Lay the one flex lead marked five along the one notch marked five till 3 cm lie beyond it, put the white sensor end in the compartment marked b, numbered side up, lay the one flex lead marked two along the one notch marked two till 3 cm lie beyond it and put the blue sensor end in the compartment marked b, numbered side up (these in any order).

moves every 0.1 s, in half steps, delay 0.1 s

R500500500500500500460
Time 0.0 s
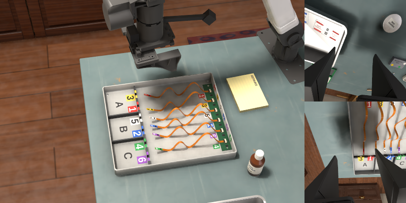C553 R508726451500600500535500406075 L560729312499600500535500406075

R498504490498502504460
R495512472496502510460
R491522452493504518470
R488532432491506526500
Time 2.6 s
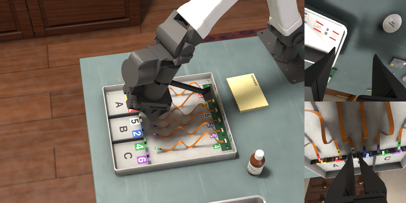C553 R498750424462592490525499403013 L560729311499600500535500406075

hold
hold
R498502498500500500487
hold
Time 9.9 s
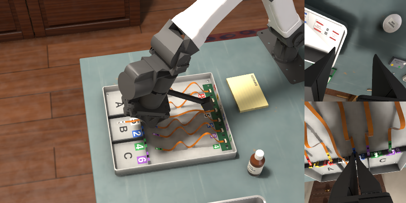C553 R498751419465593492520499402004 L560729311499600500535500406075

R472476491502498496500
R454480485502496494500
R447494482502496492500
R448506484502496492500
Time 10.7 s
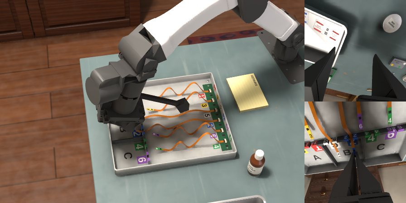C553 R485749415471595492523499403004 L560729311499600500535500406075

hold
hold
hold
R492506502
R482512501
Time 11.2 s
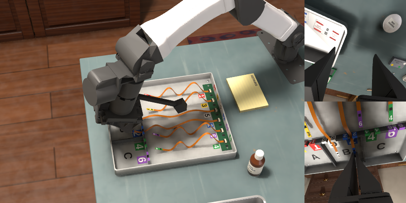C553 R484750415471595493523499403004 L560729311499600500535500406075

R476514499
R476512497
R482510497
R488510498
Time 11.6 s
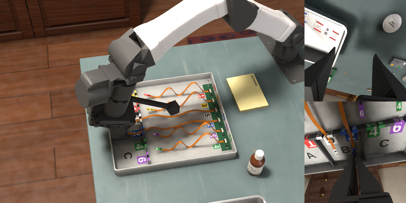C553 R480752415471595492523499403004 L560729311499600500535500406075

R494510498
R496508498
hold
hold
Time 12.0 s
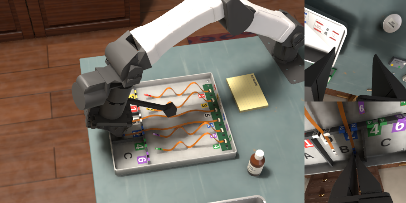C553 R479753415471595493523500403004 L560729311499600500535500406075

R500500500500500500500
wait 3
R500502500500500500510
R500502500500500500509
hold
hold
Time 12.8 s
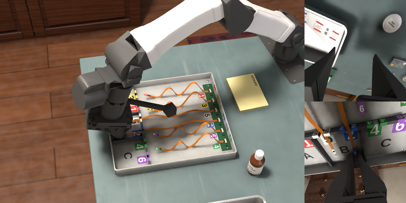C553 R479753415471595493523500403013 L560729311499600500535500406075

R500500500
R502486500
R506470502500500498500
R514446508500500494500
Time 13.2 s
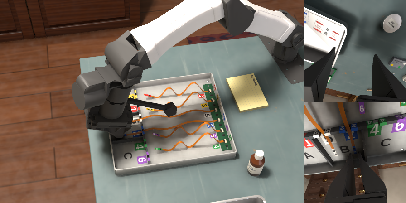C553 R479752415471596493523500403013 L560729311499600500535500406075

R522428513500502492540
R529424519502502492540
R535434523502502494540
R535448523500502494537
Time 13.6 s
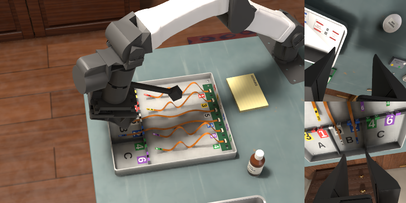C553 R484738418476597494522500402055 L560729311499600500535500406075

R527462521500500496500
R520476517
R512486510500500498500
hold
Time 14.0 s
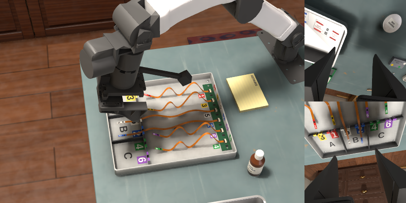C553 R488733421478597494522499402075 L560729311499600500535500406075

hold
hold
hold
hold
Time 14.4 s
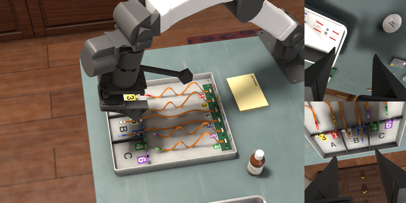C553 R488733421478597494522499402075 L560729311499600500535500406075

hold
hold
hold
hold
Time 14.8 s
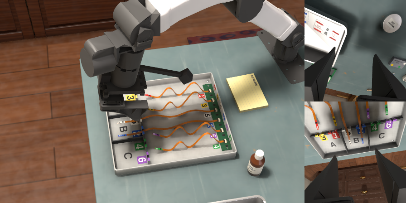C553 R488733421478597494522499402075 L560729311499600500535500406075

done
